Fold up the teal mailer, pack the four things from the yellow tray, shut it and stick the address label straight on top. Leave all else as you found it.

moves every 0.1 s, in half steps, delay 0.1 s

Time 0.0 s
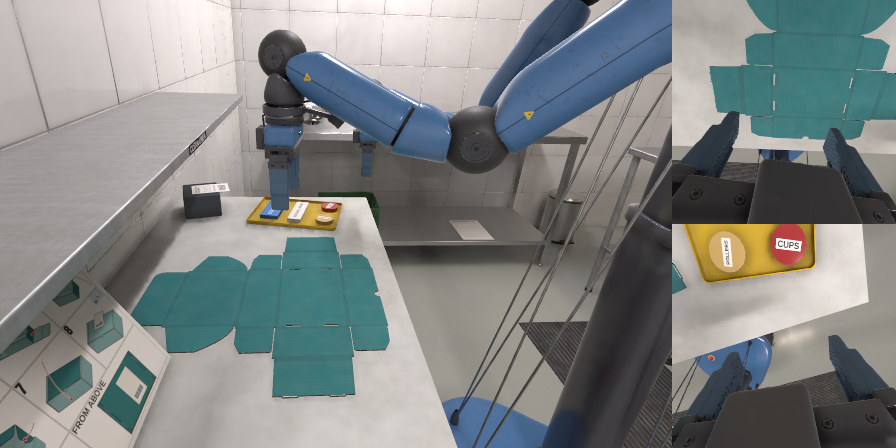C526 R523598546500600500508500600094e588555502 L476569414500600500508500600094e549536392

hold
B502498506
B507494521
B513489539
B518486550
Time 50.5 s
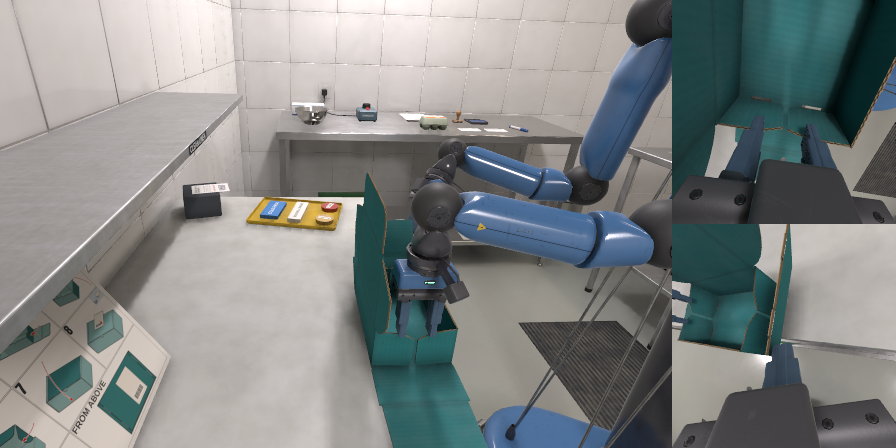C526 R545609463452568445462540583000e649580474 L535618383498600499600502508043e614562371

R487578569492494493500
R486588565499498492500
R484584561503500490500
R478570555503500488500
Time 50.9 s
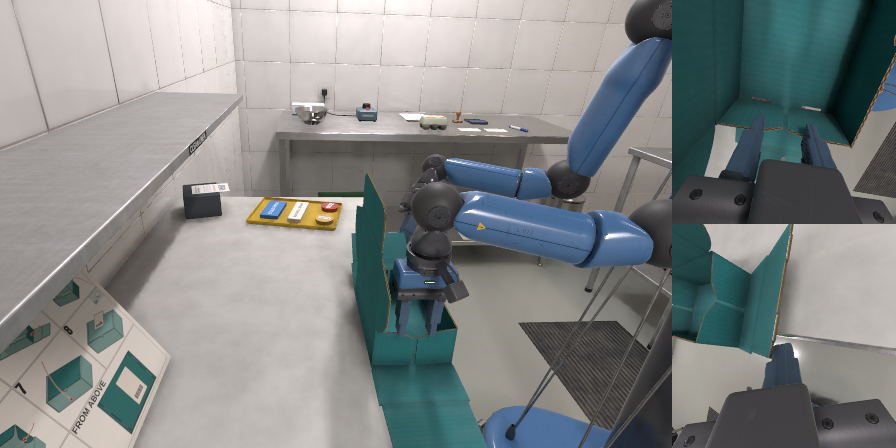C526 R543625477458568439462547579000e640578479 L534618383498600500600502508043e614562371

R452542531503500486500
R425516505503500484500
R418502493503500484500
R427500489503502486500
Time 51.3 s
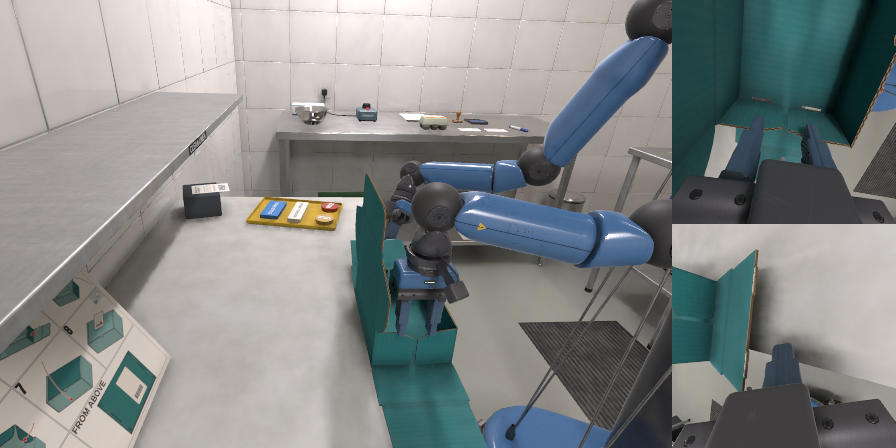C526 R531632483466572440466550579000e625573486 L534618383498600500600502508043e614562371

R453496477501502490500
R478484462500500494520 L506532498500500496512
R495454454504500496500 L506530498
R499422452506502498540
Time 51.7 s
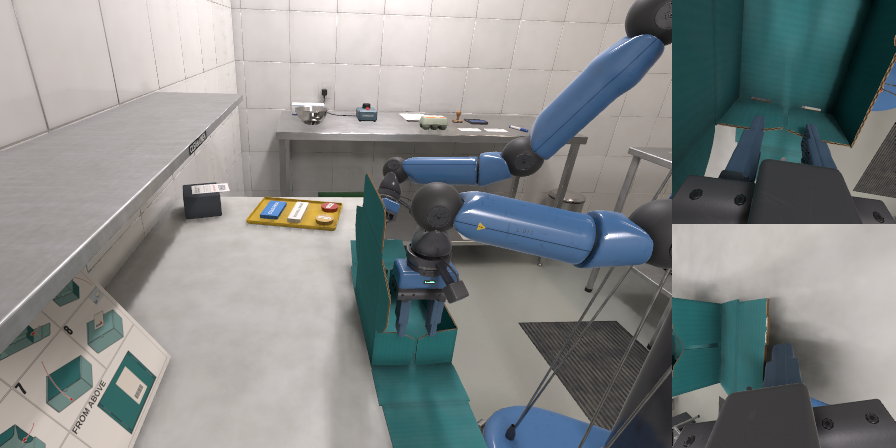C526 R523629477470575441470551580000e614567487 L534618383498600500600502508043e614562372

R499416448506504498500 L506528498
R500428444508504499540
R500446436512504499538
R501460432514506501500 L506534498
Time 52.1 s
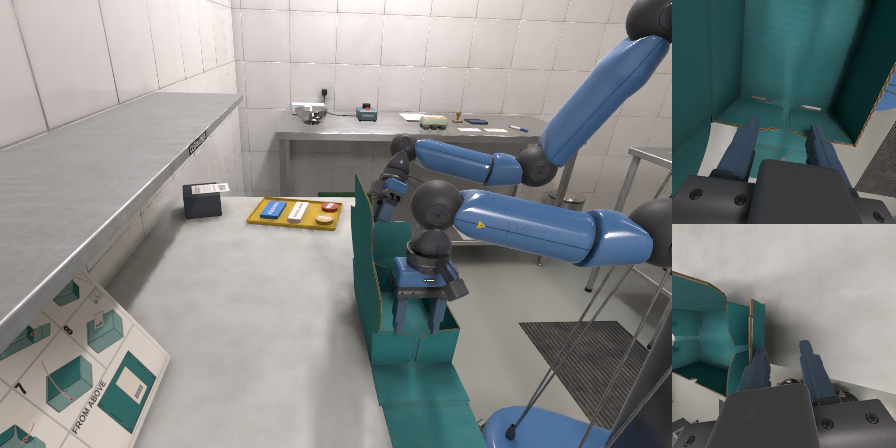C526 R524613467469578446472547584035e619571480 L534617383498600500600502508052e614562372

R501474430516508501500
R500488436516508501500
R497498460510504501500
hold
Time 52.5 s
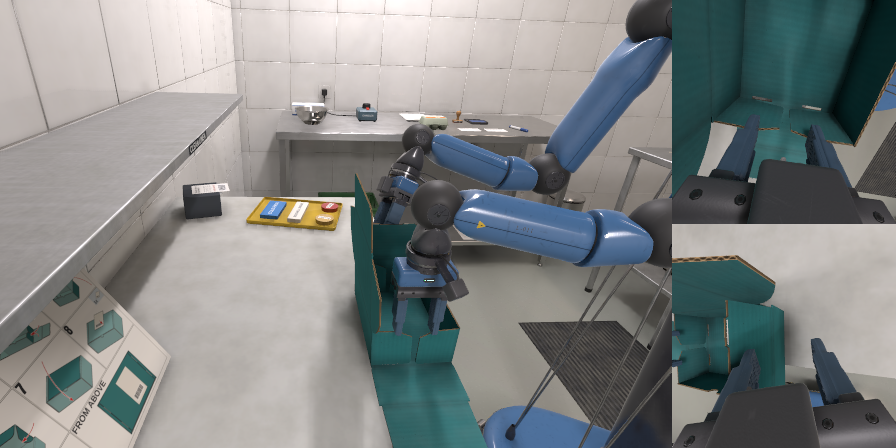C526 R526606451465584458477535591059e623574473 L534617383498600500600502508053e614562372

hold
hold
hold
hold
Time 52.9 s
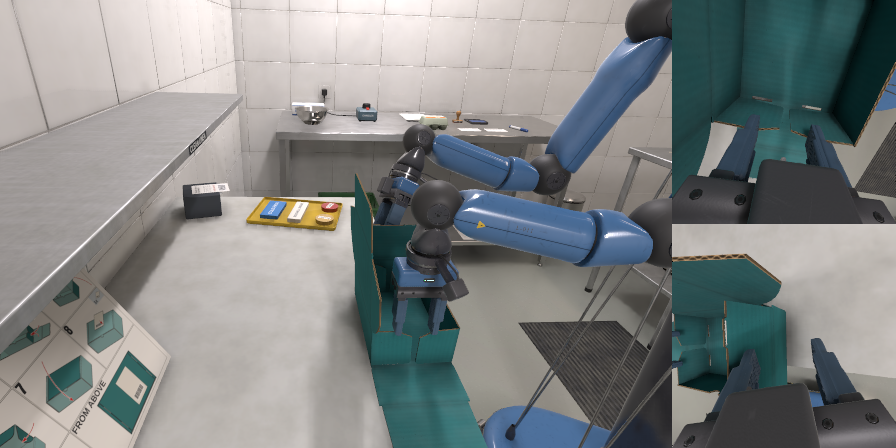C526 R526606451465584458477535591059e624574472 L534617383498600499600502508053e614562372

R494504496
R494506496
hold
hold
hold
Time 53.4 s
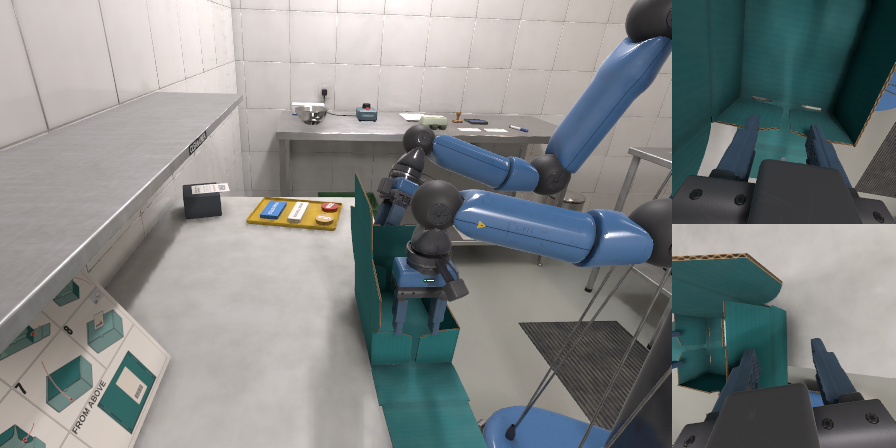C526 R526606451465584458477535591059e624574472 L534617383498600500600502508053e614562372

R493510461512504499500
R491520427522508499500
R491532423524508502500
R492542439522508501500
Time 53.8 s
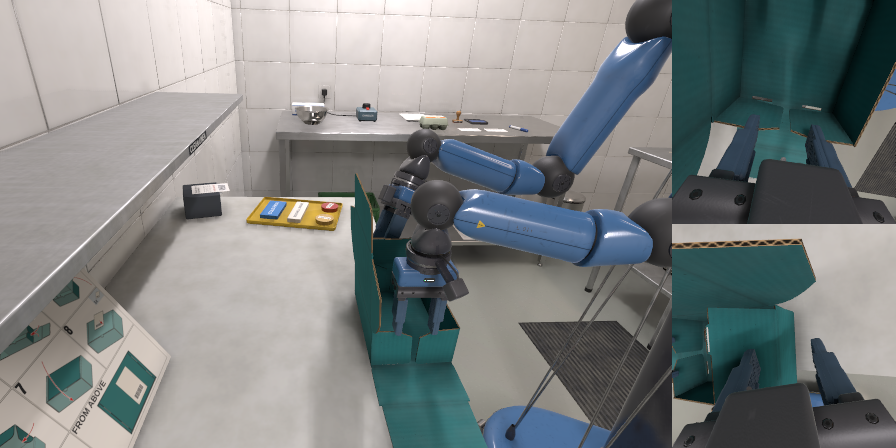C526 R525608441464588469480526595058e624574468 L534617383498600499600502508053e614562372

R491546461520508503500
R493544484518508503500
R494540500518510501500
R493534510518510499500
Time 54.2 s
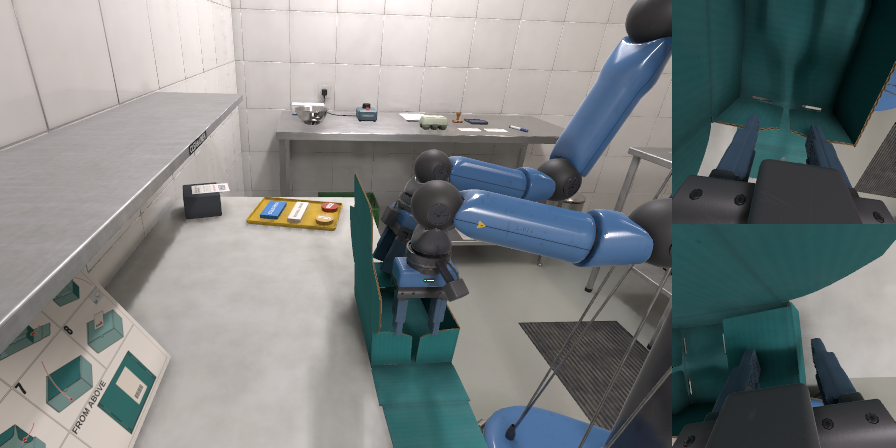C526 R525617435460590484486511598059e625574463 L534617383498600500600502508053e614562372

R493526514516506501500
R493522514512504501496
R495530514516508501500
R495542512522510501500
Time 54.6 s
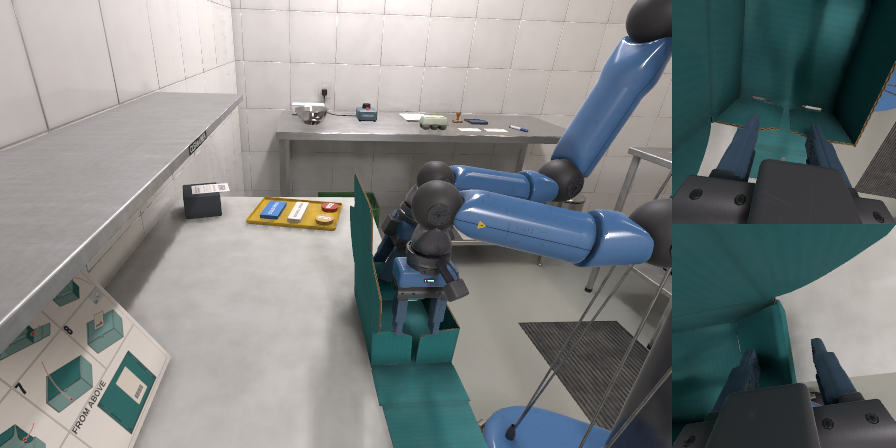C526 R525622437459591497491500600058e625574462 L534617383498600500600502508053e614562372

R499550510524510500500
R501548508524510500500
R500532506516506501500
hold
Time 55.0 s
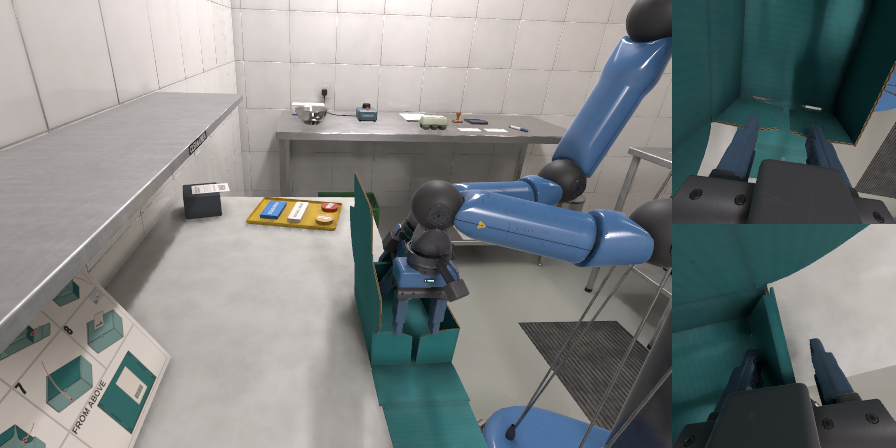C526 R526629438458589514498483599056e624573458 L534617383498600500600502508053e614562372

hold
R495512510
R495512510502500498460
R495512510502502498460
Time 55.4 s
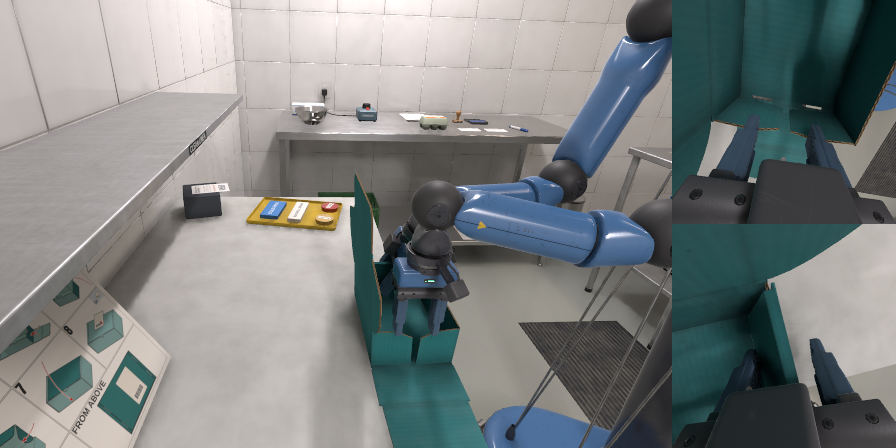C526 R526630438457589514498484599056e624573458 L534617383498600500600502508053e614562371

R495512510504502498460
hold
R493510512504500498460
R495510508504500498490
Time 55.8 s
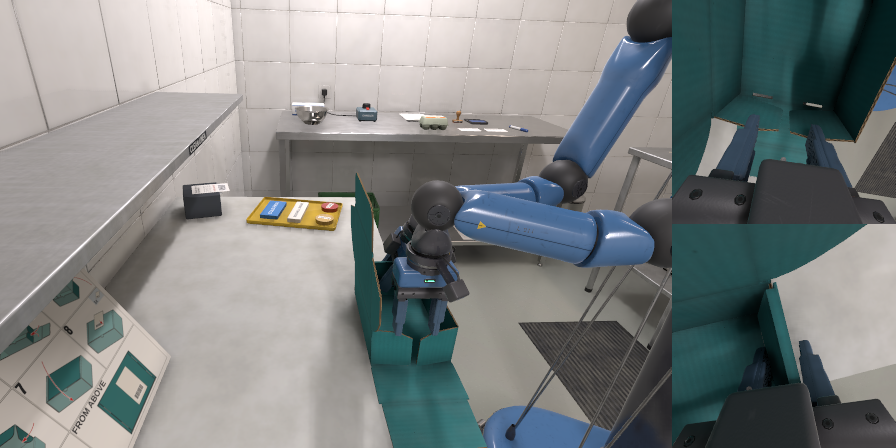C526 R526630439457589513499485599025e625573458 L534617383498600500600502508053e613562372

R494512502508502497490 L506534500
R494512502508502499490
R496512502508504499490
R494506500506504498476
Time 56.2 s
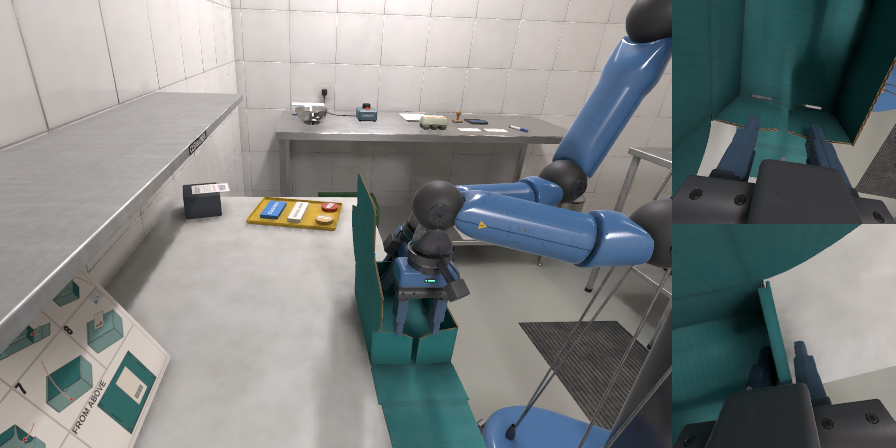C526 R526631440457589513498484599023e625573459 L534617383498600500600502508053e614562372

hold
hold
hold
hold
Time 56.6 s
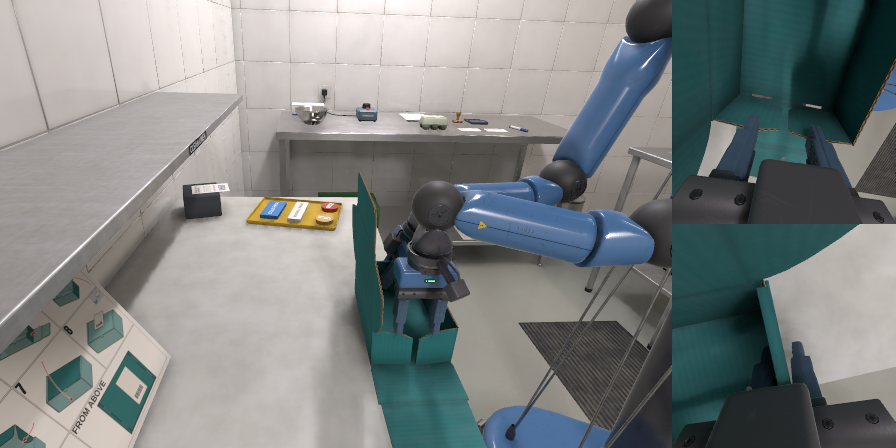C526 R526630439457590510496487599019e625573459 L534617383498600499600502508053e614562372

hold
R492520501512506499507
R490530503
R490534503
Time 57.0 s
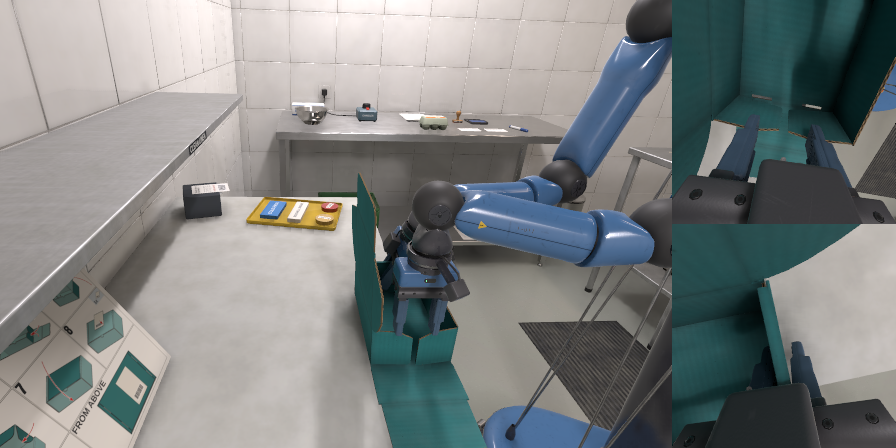C526 R526631439457590509495488599019e625574460 L534617383497600499600503508053e614562372

R490544503
R488552503
R490550501510506499507
R490548503
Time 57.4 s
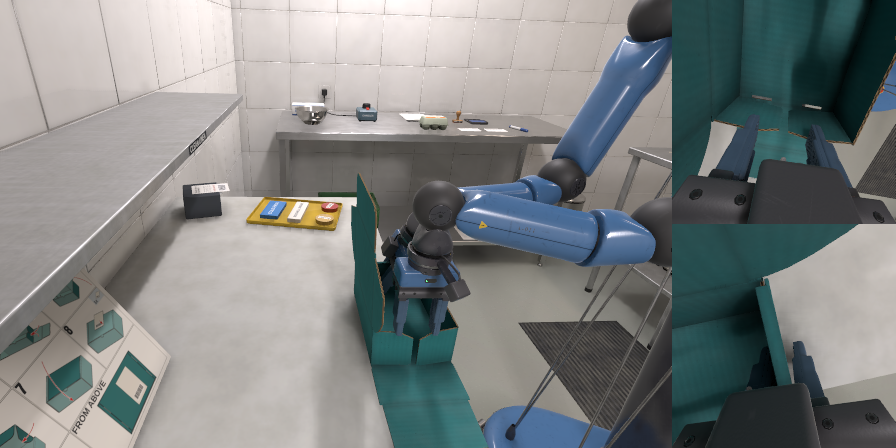C526 R525633439458590512496486599023e624573459 L535617383497600500600503508053e614562372

R492542501
R494526502
R498512502
R498508502
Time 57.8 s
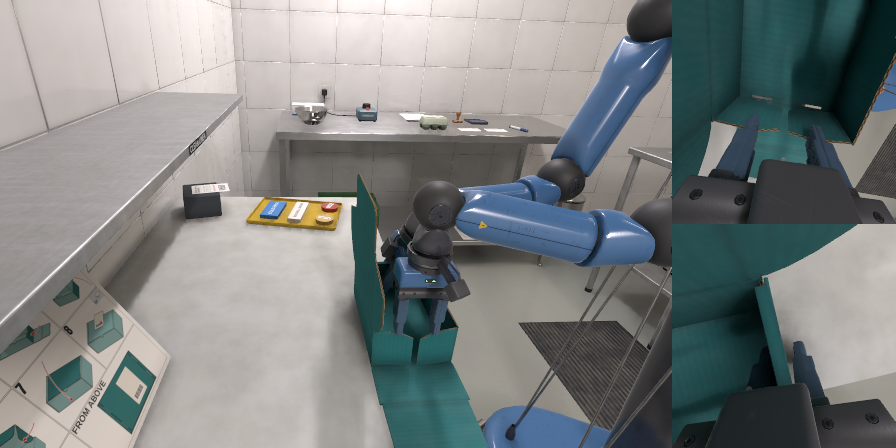C526 R525633439459590512496485599022e623573459 L535617383498600499600502508053e614562372

hold
R496508500
hold
R494508500506504502510
R494508500506504502506
hold
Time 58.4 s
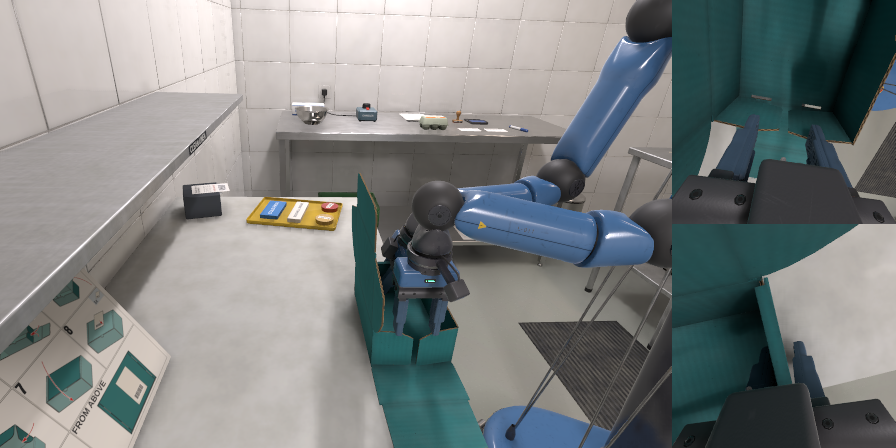C526 R526633439459590512497485599023e624573459 L535617383498600500600502508053e614562372

hold
hold
hold
R496510498
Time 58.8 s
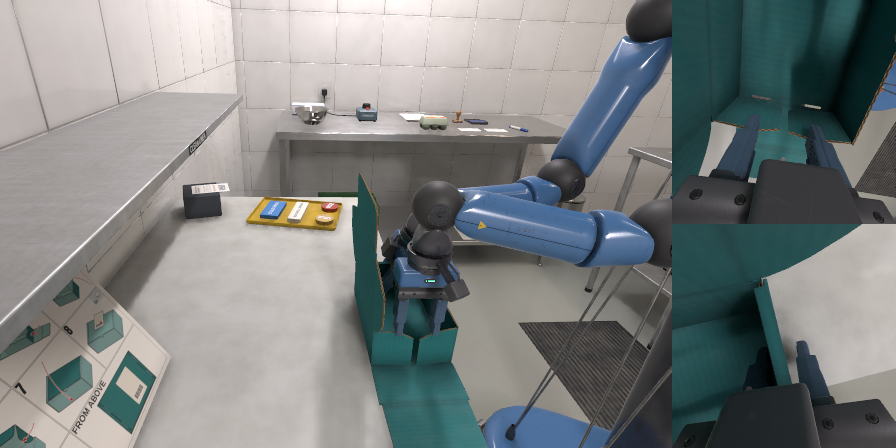C526 R525633440459590514498483599029e624573458 L535617383498600500600502508053e614562372

R496506498496498500500
R494500496488494499492
R495494492480492499500
R495490492474490498500
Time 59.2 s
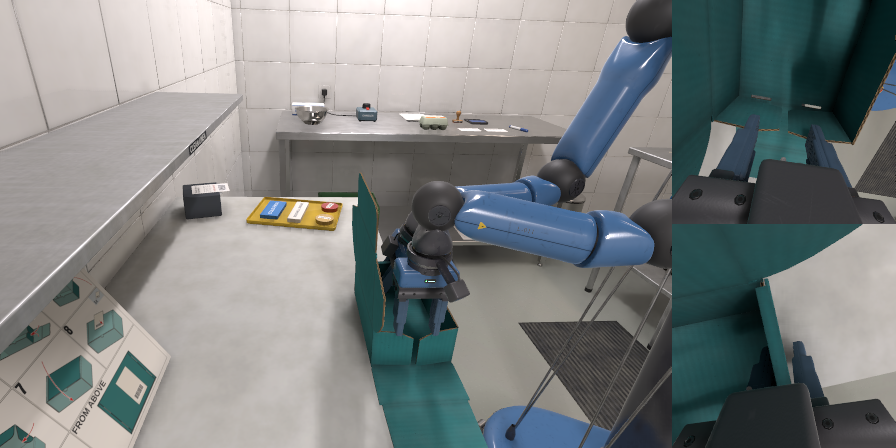C526 R526632439459591507495490599021e624573459 L535617383498600500600502508053e614562372

R494492494482492499500
hold
R494502498
R494502498500500500480
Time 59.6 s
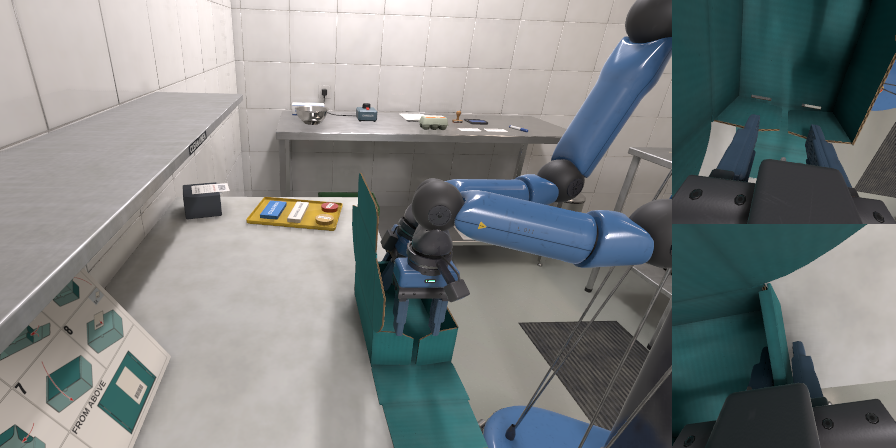C526 R526631438460591496490500600021e625574462 L535617383498600499600502508052e614562371

hold
hold
hold
hold
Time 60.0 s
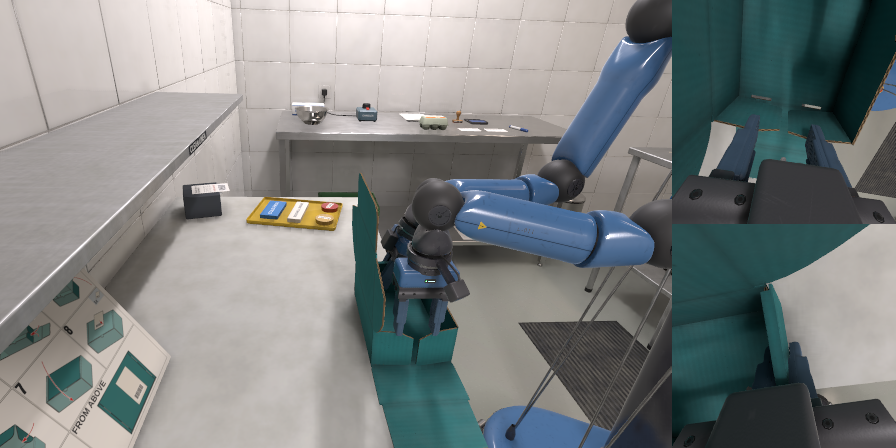C526 R526630438459591496490500600014e626574462 L535617383498600500600502508052e614562372

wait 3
R496504502
hold
hold
L504524504
L503512508500500496460
L508476507502500496460
R496504502498500500500 L514444497504494498460
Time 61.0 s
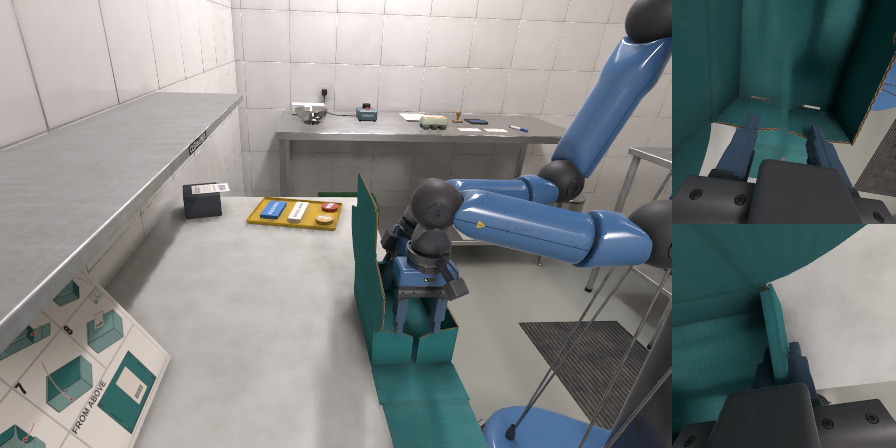C526 R525630438459591496490500600014e626574462 L535617384500600500600501508055e614562372

R500504504494500500500 L512444477510476505460
R502504504490500499500 L511472459518460507464
R502504502488500499500 L510490447521452509500
R500504502488500499500 L508498440521452509500
